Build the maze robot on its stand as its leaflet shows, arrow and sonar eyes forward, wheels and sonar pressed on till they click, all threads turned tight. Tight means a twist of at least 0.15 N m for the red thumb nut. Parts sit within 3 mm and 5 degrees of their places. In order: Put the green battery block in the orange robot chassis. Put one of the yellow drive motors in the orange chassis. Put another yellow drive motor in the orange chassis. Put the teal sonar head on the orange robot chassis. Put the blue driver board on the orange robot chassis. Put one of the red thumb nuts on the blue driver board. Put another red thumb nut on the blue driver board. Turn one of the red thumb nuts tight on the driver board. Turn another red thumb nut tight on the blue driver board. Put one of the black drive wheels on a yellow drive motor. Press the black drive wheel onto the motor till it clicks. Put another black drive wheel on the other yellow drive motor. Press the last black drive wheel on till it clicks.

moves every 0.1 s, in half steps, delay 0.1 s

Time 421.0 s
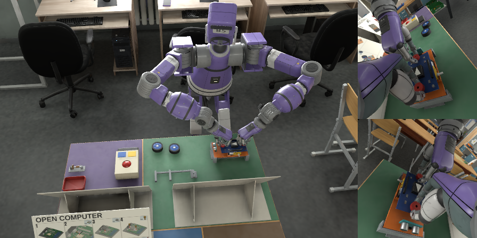C545 R551820530499600500597501477007t515531624i516563625m506543565r490541557e462743555 L577820532500600499598500519008t516469624i516438626m507456564r490458557e655751580

R499502501500560500500 L500500500503562500500r499499499
R499502501500570500500 L500500500503572500500t500486496i502517494
R500502500500582500500 L500502500500582500500t500485495i503518493e455518455
R500502497500594500500e527532482 L500500500500592500500t500484495i503519493
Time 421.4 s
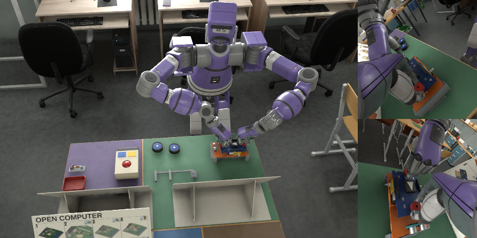C545 R551820530500600501576501435007t514531624i516563625m506544563r490542556e462747554 L577820532500600500596500471008t516469624i515438625m507455563r489457556e648756573

R500502497499606501500 L501500499501604499500
R500500497499614501500 L501500499501614499500
R500502500499618501500e596526463 L500502500501618499500e407502444
R500502500499608501500 L500500500501608499500
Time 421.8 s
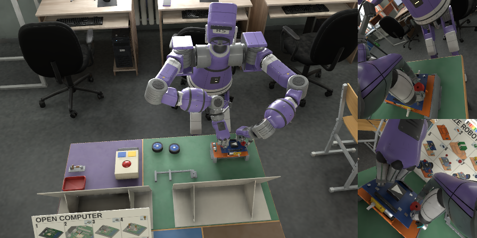C545 R551820530501600501508501400007t515531624i516562625m506544563r490542556e475752548 L577820532499600499548500412008t516469624i515438625m507455563r489457556e632758562

R500500500499568501500 L501500499501568499500
R500500500t504517495i502484495m500501500r500501499 L500500497500526497500
hold
hold
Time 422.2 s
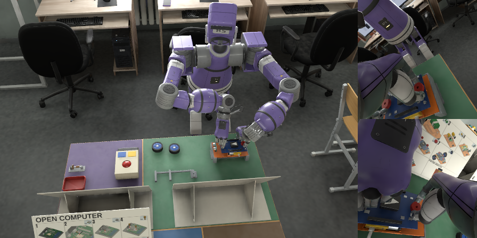C545 R551820530501600500479500402008t515531624i516563625m506545563r490543556e483755546 L577820532499600500520500402008t516469624i515438625m507455563r489457556e626758559

Rt502512496i501489496 L500500500501498499500t500489497i502513496
R500500500501490501500t500504499i500497499 L500498500501488499500t500497499i501504499
R500500500501458501500t499499500i500501500e465484510 L500498500500450500500t500501500i500499500e535498515
R500500500500422500500t500499500 L500500500499410499500t500501500i500499500
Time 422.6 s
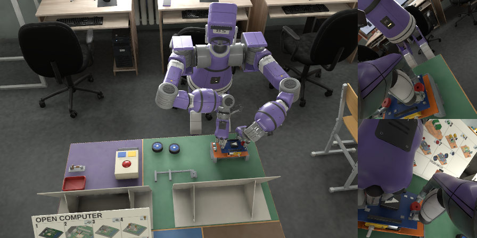C545 R551820530500600500490500400010t515530624i516564625m506545563r490543555e480753546 L577820532500600500533500406010t515470624i516436625m507455563r489457556e628758560

R500500500500402500500t500498500i501502500e412478528 L500500500500388500500t500502500i499499500e585496548
R499500501500398500500t499498500 L500500500501384501500t501502500i500499500
R499500499501398499500i500501500e428476533 L500498500500382503500t501502500i500498500e586488563
R500500500501400499500 L500500500499386501500i500499499
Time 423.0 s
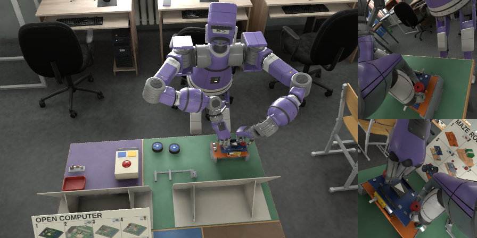C545 R551820530498600500557501418013t515527624i516566625m506545563r490543555e465749552 L577820532501600500591499459013t516473624i515434626m507455563r489457556e645756571

R500498500501412499500e473460518 L500498500500400503500
R500498500500428497500m500499500r500499501e497450508 L499498501500418503500i500498500m500501502r500501502e537466540
R499498499501438499500m500499501 L500500500500428500500
R499500499501442499500 L500502503500432500500m500501503r500501503e514456520
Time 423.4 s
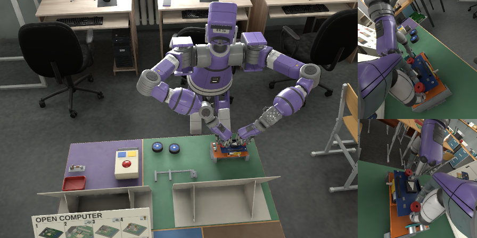C545 R551820530499600500592501460014t514527624i516567625m506544563r490543556e463740555 L577820532501600500598499520014t516473624i515434625m507456564r489458557e654750580

R500498497501442499500r500500501e493526499 L499500501499434501500
R501500499501442499500e486570497 L497500503499434501500e510478513
R500500500501442499500m500500504r500499504e490582496 L497500503501434501500m500500501e513520513
R500500500500434500500t501499500i500501500m500500506r500499505 L500502500501426501500m500500503r500501502e513558510
